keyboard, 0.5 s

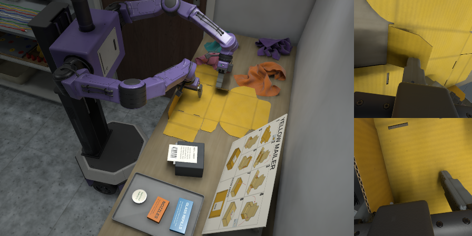R 79 949 973, 13 95 29, 94 -3 -35, 94. L 223 920 997, -16 87 -47, -30 -50 -82, 0. Base. Camera 1766, 1 76 64, 100 -1 0

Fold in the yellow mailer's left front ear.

L> a94 r40 w85 i14 e19 l11
